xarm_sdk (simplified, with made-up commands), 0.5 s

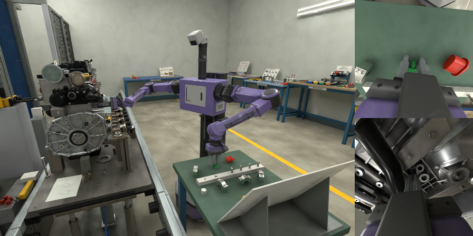R 639 -488 269, 90 -43 0, 21 45 -87, 3. L 374 358 14, 0 0 -100, -85 52 0, 29. Base. Camera 1169 886 587, -66 -69 -30, -72 70 -2
right.set_servo_cartesian([638.8, -488.3, 268.8, -89.9, 30.0, -115.2])
right.set_gripper_position(24)
left.set_servo_cartesian([374.1, 358.4, 14.0, 179.9, -0.1, -121.5])
left.set_gripper_position(262)
base.move(0.0, 0.0, 0.0)

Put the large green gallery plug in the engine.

right.set_servo_cartesian([646.0, -491.6, 268.6, -89.9, 30.0, -115.2])
right.set_gripper_position(0)
left.set_servo_cartesian([374.2, 358.4, 24.5, 180.0, -0.1, -121.5])
left.set_gripper_position(0)
